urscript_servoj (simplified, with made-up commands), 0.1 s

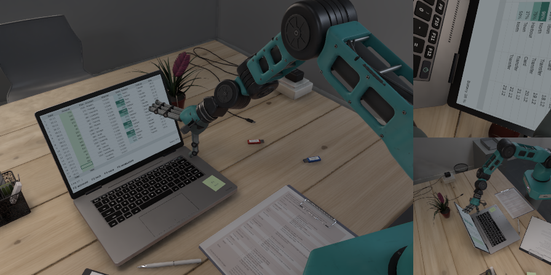R joints -13 65 83 -34 -3 -28, 626 310 75, 34 65 -68, 49 49 72, 106, tips 0 -79 106, 19 93 101, 0 93 101, -19 96 98. Camera -127 442 676, 74 -23 -63, -29 -96 1
servoj([-0.2197, 1.1401, 1.4444, -0.5986, -0.0446, -0.4949])
rq_move(0)
set_thumb([0.000, -0.079, 0.106])
set_index([0.019, 0.093, 0.101])
set_middle([0.000, 0.093, 0.101])
set_ring([-0.019, 0.096, 0.098])

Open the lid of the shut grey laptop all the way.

servoj([-0.2224, 1.2045, 1.3013, -0.5979, 0.1407, -0.3826])
set_thumb([0.000, -0.102, 0.082])
set_middle([0.000, 0.094, 0.101])
set_ring([-0.019, 0.097, 0.094])
